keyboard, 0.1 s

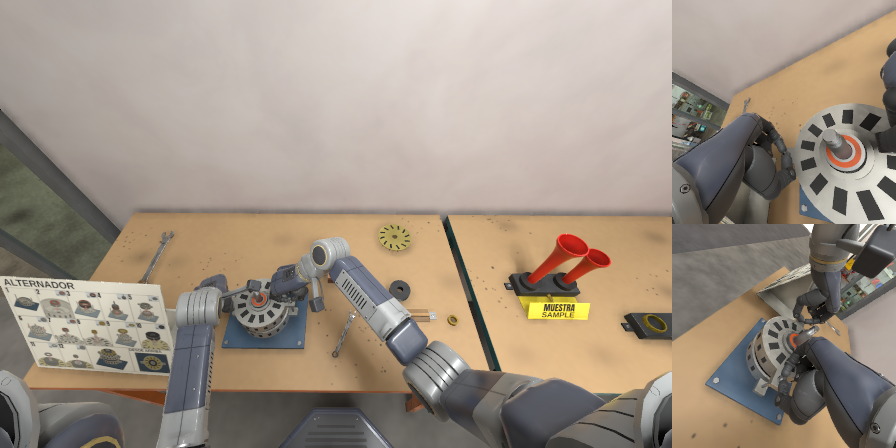R -125 693 310, 0 100 0, -100 0 -1, 0, tips 16 35 107, 19 55 108, 7 44 65, -10 42 58, -22 41 52. L -290 693 307, -1 100 0, 44 0 -90, 0, tips 20 -35 107, 19 -56 109, 6 -45 63, -10 -42 56, -22 -42 51. Base. Head 0 50. Camera 811, 0 77 64, 100 0 0

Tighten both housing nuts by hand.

R> e1 index 1 -1 -1 L> e1
